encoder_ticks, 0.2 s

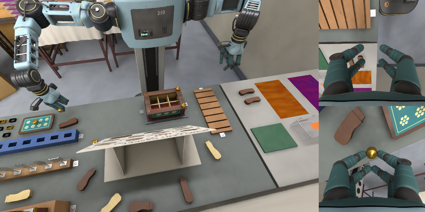R joints 54 104 -74 104 97 -74 119, 310 -523 63, -8 6 -99, -49 -87 -1, 20, tips 18 -18 130, 19 18 131, -19 6 127, -19 -8 128. L joints 97 98 -87 138 -83 97 -142, 311 340 181, 1 0 -100, -100 4 0, 32, tips 19 24 131, 19 -25 132, -19 -23 131, -19 24 131. Torso joints 669. Base. Camera 840 -119 691, -56 11 -82, 20 98 -1
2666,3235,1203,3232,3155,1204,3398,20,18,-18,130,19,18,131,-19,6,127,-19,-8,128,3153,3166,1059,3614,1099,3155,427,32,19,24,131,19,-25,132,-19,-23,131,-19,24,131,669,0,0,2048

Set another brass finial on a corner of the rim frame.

2686,3237,1252,3298,3153,1146,3200,5,18,-11,128,19,5,126,-19,4,127,-19,-7,127,3153,3166,1059,3614,1099,3155,427,33,19,24,131,19,-25,132,-19,-23,131,-19,23,131,669,0,0,2048
